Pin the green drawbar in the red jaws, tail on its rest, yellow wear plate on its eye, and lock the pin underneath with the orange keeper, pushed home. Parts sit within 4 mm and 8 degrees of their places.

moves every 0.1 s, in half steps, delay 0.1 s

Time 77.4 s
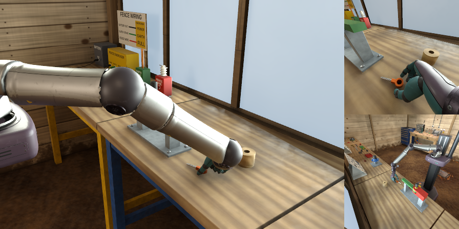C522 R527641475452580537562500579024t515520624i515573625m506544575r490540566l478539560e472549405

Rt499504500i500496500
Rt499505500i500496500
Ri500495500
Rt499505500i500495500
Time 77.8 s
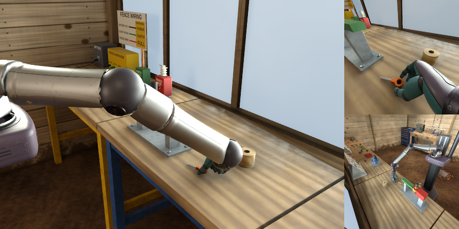C522 R527641475452580537562500579019t516523625i515570626m506544575r490540566l478539560e472550405

Rt499505500i500495500
Rt499505500i500494500
Rt499505500i500493500
Rt499504498i500494498m500500499r500500499l501500499
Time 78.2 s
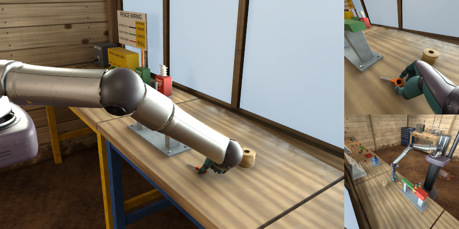C522 R527641476452580537562500579014t516527625i516567626m506544575r490540566l478539560e472550405

Rt500510497i501489496m500500497r500500497l501500498
Rt501516495i502484494l501500497
Rt500517495m500500497r500500497
Rm500500497r500500497l501500497
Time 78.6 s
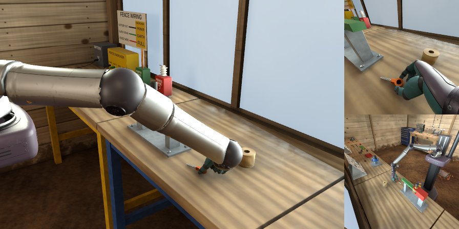C522 R527641475452580537562500579012t516528624i515565625m506544572r490540564l479539558e472550405

Rt500516496m500500497r500500497
Rm500500497r500500497l500500498
Rm500500497r500500497l500500498
R496488500
R496466500m500500497r500501497l500501498
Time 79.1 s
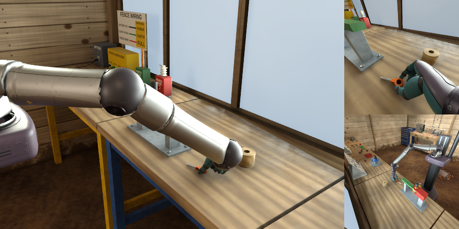C522 R527641475452580537562500579012t516528624i515565625m506544568r490540560l479539554e472550405

R496430500
R496396500t501511497i502490497m500500497l500501498
R496372500t501507499i501494499m500501498r499501499l500501499
R490360503500504500500r499502499
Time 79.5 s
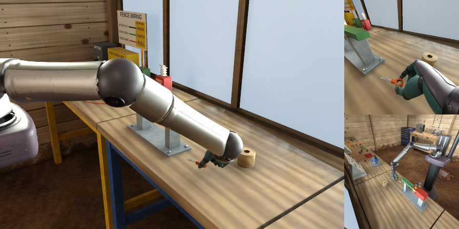C522 R527633475452580537562500579012t516528624i515565625m506544565r491541557l479540552e471542403

R484356505500512500500t500507498l500501500
R477356504500524500500m500500501r500501500
R467362507500536500500
R458372508502544499500
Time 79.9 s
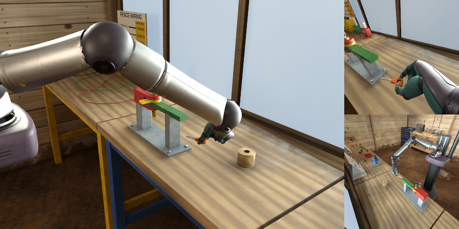C522 R525611476455580540566500575013t515528624i515566626m506545564r490542557l478541552e466523400

R448388514503548501500
R438406517503550501500
R431426524501550502500t501507499i501491498
R424444528500550500500
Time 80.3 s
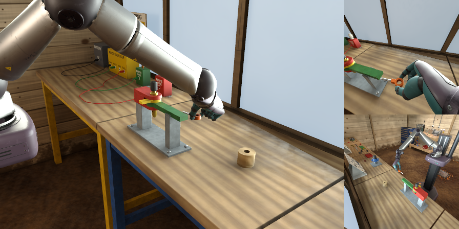C522 R519591478467580551583499556013t515528624i515566626m506545564r490542557l478542552e454502395

R417462532500550500500i501492498
R409478534500550500500i501493498
R402496538500550500500
R400512542500550500500t501509498i501492498m500500499
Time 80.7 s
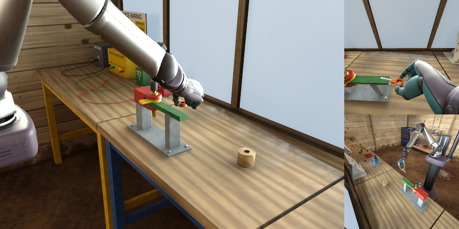C522 R507584484482579558595499530013t516527625i515566625m506545564r490542557l478542552e442491392

R397524546500550500500t501508498
R397534550500550500500t501510498i501491498
R398542555500550500500t501507498i501493498
R400550558500550500500t501509498i501491498
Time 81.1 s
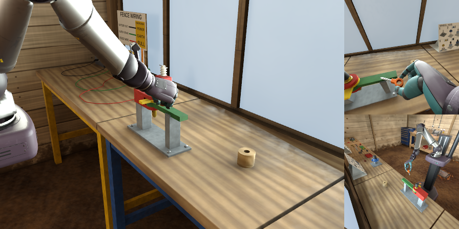C522 R491587491499579561600500502013t516528624i515566625m506545563r490542557l478542552e444494390

R403556561499552498500t501510497i501490497r500501499e599568632
R407560563499552498500t501512497i501488497l500500499e597580663
R414562563499552498500t501514496i502487496
R421562564499550498500t501515496i502485496
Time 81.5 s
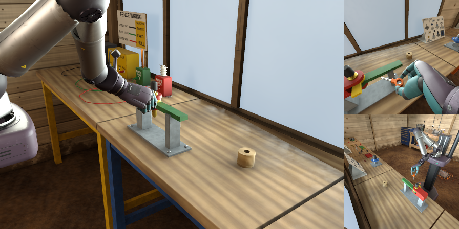C522 R476595501516579559597500474012t516528624i515566625m506545563r490543556l478542552e459504408

R429560564499550498500
R436556565499550498500t501515496e517594684
R448550565499552498500t501513496i502487496m500501499e500594668
R457546562499552498500t500508498i501492498e479570655
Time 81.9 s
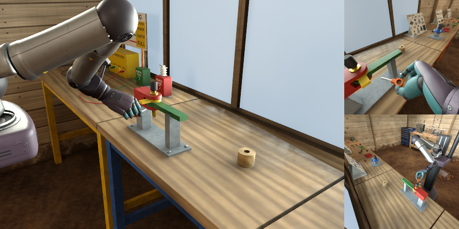C522 R465605511532579553586500448012t516528624i515565625m506545563r490543556l478542551e467518439

R468538560499550498500t500506498i501493498e459542644
R478532559499548498500m500499501r500500501l501500501e449518627
R491522561499542498500e446508607
R506516559500530500500t501508499m500499502e452496581
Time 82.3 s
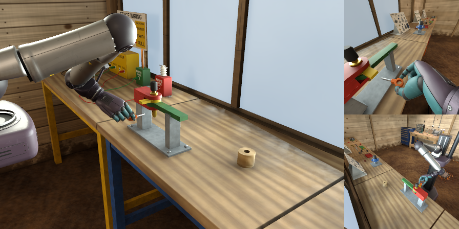C522 R460612521546579541568498426013t516527624i515565625m506545563r490543556l478542551e462527463

R512508549e462490554
R510502529
R504498511
hold
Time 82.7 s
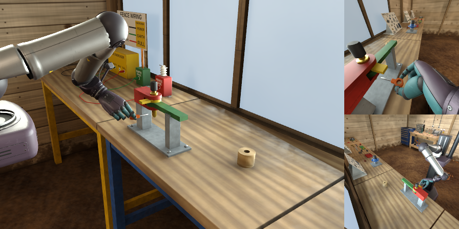C522 R461615530551579534557498418013t516528625i515566625m506544564r490543557l479542552e455526473

hold
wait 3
R500500496
R501500495
hold
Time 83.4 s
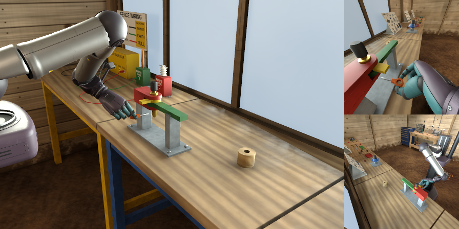C522 R461615530551579534558498418013t516528625i515566625m506544564r490543557l479542552e455526474

hold
R500498496
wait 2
R505496501507502496500
R510494506510502494500
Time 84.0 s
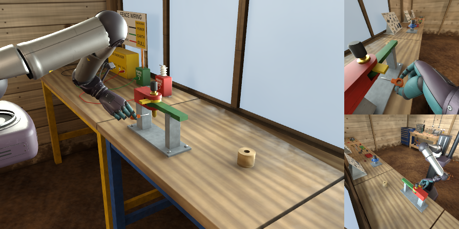C522 R461615530551579534558498418013t516528625i515566625m506544564r490543557l479542552e455526473

R514494508
R514496508507500496500
R517496509
R517496509
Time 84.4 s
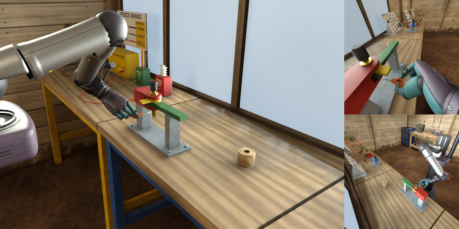C522 R463614531553576538557501418013t516528625i515566625m506544564r490543557l479542552e455526473

R517496509
R516498507500500500500t499507498r500499500
R513498506
R509500504
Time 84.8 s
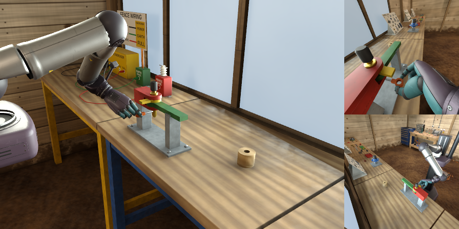C522 R466614533554575538557501418013t516528624i515566625m506544564r490543557l479542552e455526473

R505498501
hold
hold
hold
R509498504
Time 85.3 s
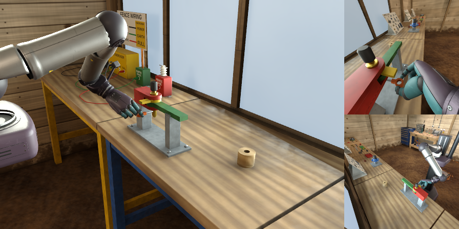C522 R467614534554575538557501418013t515528624i515566625m506544564r490542557l479541552e455526473

R517498509
R522498515
R524500514
R525500515
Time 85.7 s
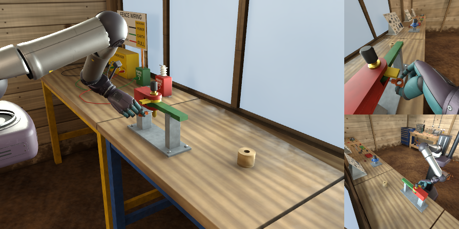C522 R469614535554575538557501418013t515528624i515566625m506544564r490542557l479541552e455526473

R524500514t501507498
R518498511
hold
hold
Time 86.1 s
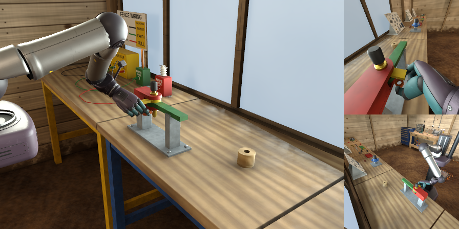C522 R473614538554575538557501418013t515528624i515566625m506544564r490542557l479541552e455527474

hold
Rt501506499i501495499
Rt500502500i500498500
Rt500499500i500501500
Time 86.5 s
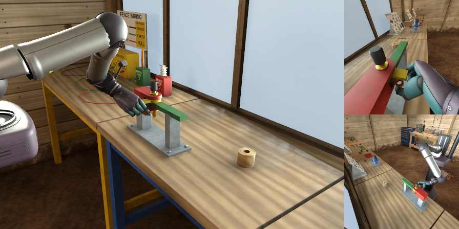C522 R473614538554575538557501418013t515528624i515566625m506544564r490542557l479541552e455527474

Rt500497500i500503500
Rt500495500i500505500
Rt500492500i500508500m500498503r500499504l500500502
Ri500506500m500500506l500499503
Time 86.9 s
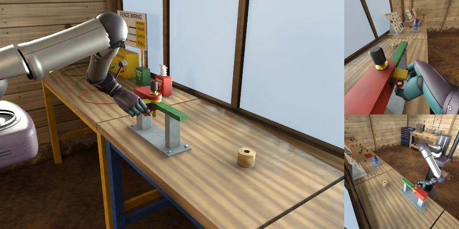C522 R473614538554575538557501418019t515524624i515571626m506544564r490542557l479541552e455527474

Rm500500506
Rm500501506r500498504l501497504
Rm500500504
R497498495m500500503r500499503l501499503
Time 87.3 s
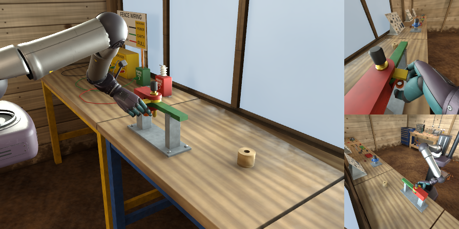C522 R473614538554575538557501418026t515518624i515575625m506544572r490540563l479539556e455527474

R479498484r500500502
R460498470l500500501
R441494458r500501501l500500501e501492495
R430488451l500500501e500490496
